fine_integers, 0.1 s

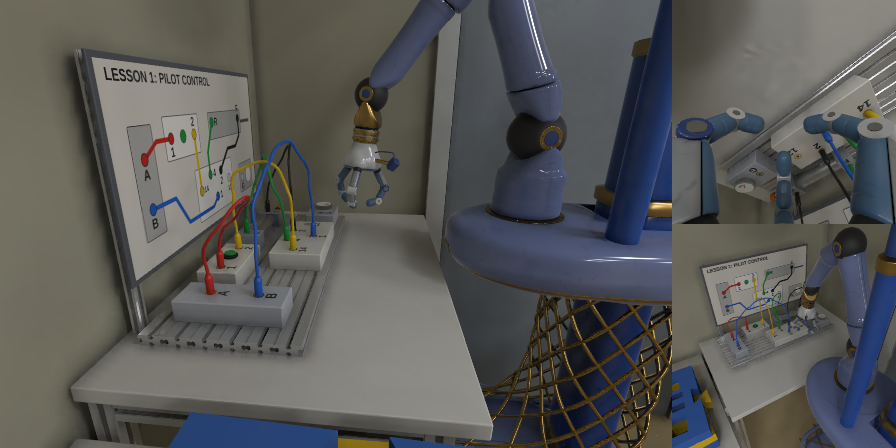R 436 -15 131, 12 4 -99, 93 35 13, 47, tips 0 -32 133, 27 16 132, -27 16 132. Base. Camera 375 848 378, 12 -94 -32, -99 -12 -1
43559,-1518,13118,17452,25167,1600,4703,0,-3180,13265,2711,1588,13227,-2717,1561,13239,0,0,0

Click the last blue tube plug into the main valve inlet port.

41239,-2094,14189,17707,25533,747,4716,0,-3218,13316,2714,1514,13227,-2653,1597,13264,2,1,-1
